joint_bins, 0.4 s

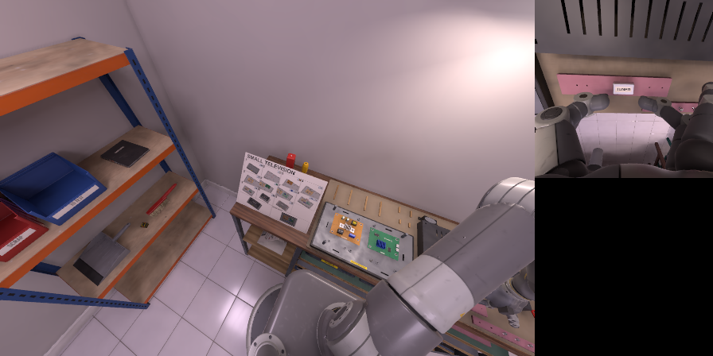R joints 23 57 -38 96 34 50 -8, 424 -459 915, 0 -4 -100, 2 -100 4, 44, tips 0 -35 158, 30 124 158, 0 33 160, -30 124 157. Torso joints 879. Base. Head 28 52. Camera 7 191 1742, 54 29 -79, 47 -88 0

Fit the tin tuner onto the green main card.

129 129 129 127 128 128 128 74 128 128 128 128 128 128 128 128 128 128 128 128 128 128 128 128 128 128
